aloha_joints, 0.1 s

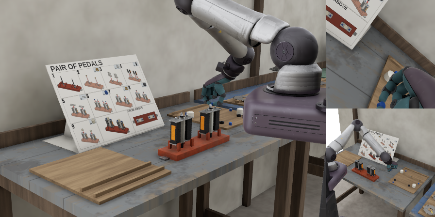R joints 16 68 -60 104 115 65 -112, 391 -393 885, 0 0 -100, 95 -31 0, 1, tips 17 34 106, 18 57 108, 7 44 65, -10 41 57, -21 40 52. Torso joints 736. Base. Camera -82 1117 1261, 40 -89 -24, -91 -41 1
[0.283, 1.195, -1.051, 1.808, 2.005, 1.136, -1.951, 0.01, 0.017, 0.034, 0.106, 0.018, 0.057, 0.108, 0.007, 0.044, 0.065, -0.010, 0.041, 0.057, -0.021, 0.040, 0.052, 0.736, 0.000, 0.000, 0.000]

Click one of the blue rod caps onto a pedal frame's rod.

[0.145, 1.079, -1.115, 2.028, 1.978, 1.153, -2.006, 0.00, 0.018, 0.040, 0.104, 0.019, 0.050, 0.105, 0.007, 0.045, 0.063, -0.011, 0.042, 0.056, -0.021, 0.041, 0.051, 0.736, 0.000, 0.000, 0.000]
